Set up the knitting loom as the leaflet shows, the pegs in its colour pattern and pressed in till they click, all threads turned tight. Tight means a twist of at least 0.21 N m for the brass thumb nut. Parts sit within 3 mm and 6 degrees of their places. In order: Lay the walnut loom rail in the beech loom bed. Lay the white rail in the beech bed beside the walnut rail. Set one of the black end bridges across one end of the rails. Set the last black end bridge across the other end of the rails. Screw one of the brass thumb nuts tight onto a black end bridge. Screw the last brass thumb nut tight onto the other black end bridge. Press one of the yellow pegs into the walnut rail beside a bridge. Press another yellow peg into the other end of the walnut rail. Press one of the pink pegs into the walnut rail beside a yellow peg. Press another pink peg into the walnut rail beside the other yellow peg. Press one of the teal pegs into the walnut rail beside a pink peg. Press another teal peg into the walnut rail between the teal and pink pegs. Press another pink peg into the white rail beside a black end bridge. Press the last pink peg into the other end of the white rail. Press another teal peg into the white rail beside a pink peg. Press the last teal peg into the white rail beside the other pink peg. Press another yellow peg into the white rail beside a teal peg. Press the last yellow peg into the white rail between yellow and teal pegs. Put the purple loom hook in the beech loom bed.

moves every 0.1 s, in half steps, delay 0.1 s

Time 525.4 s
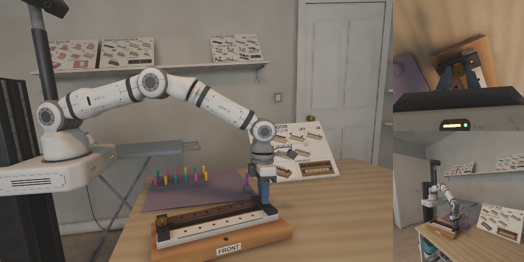C509 R549583385500600500482500402029e468482401

R502500500500612498500
R502500500501610498500
R502500500501610498500
R502500500500610498500
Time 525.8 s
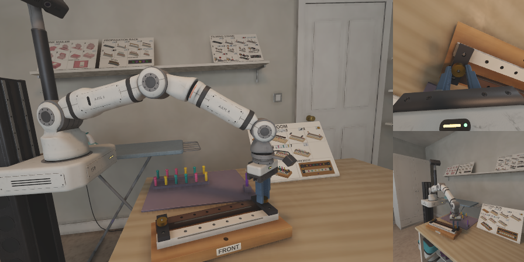C509 R549583385500600500417500444029e468482401

R502500500501612498500
R502500500501612498500
R502500500500610498500
R502500500500610498500
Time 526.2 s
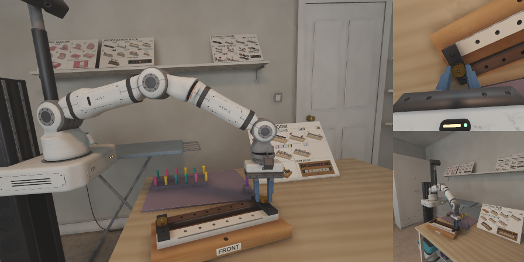C509 R549583385499600500402500521029e468482401

R500500500500610498500
R500500500500612498500
R500500500500610498500
R500500500500594498500
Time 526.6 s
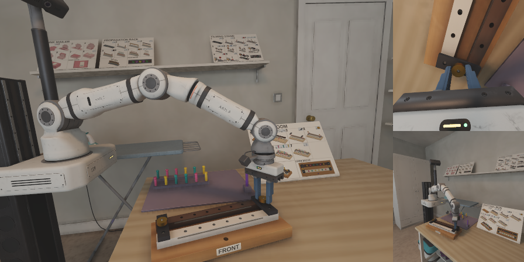C509 R549583385499600500447500585029e468483401

R500500500500572498500
R500500500500542498500
hold
hold
